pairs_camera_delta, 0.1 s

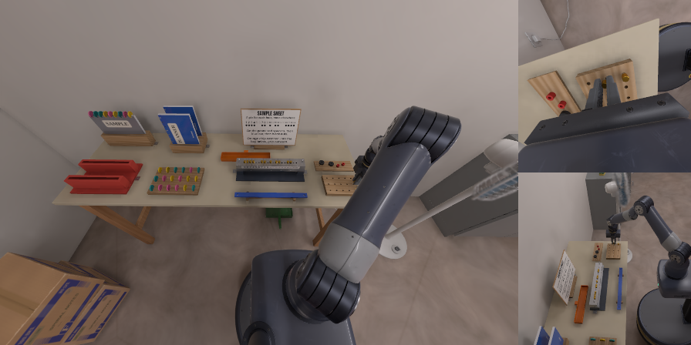R 464 40 825, 0 61 79, -1 79 -61, 10. Base. Head 0 52. Camera 723, 0 -62 -79

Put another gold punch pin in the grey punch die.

position x=-6 y=-16 z=-18 rotation rx=+0.1 ry=+0.0 rz=+0.0 grip=-10 | base forward=+0 left=+0 turn_left=+0.0 | head pan=-0.1 tilt=+0.0
